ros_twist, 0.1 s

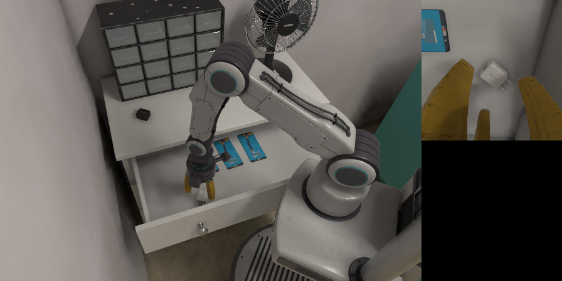R 426 36 66, 0 0 -100, -92 39 0, 69. Camera 168 519 959, 28 -58 -76, -90 -43 1

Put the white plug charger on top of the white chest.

twist: {linear: {x: -0.022, y: 0.006, z: -0.102}, angular: {x: 0.00, y: 0.01, z: 0.26}}
gripper: {position: 0.068}
